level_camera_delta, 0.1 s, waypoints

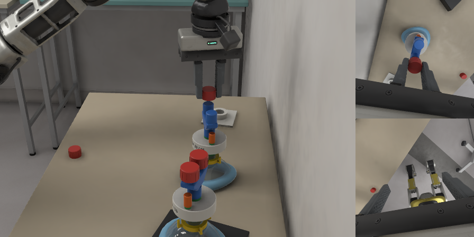R -363 329 590, 0 100 0, -71 0 -70, 110. L 54 408 821, 0 100 0, -99 0 -12, 27. Base. Camera 604, -1 50 87, 100 1 0

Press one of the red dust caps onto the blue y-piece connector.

R500500501 L501501502500500500490 B500500500
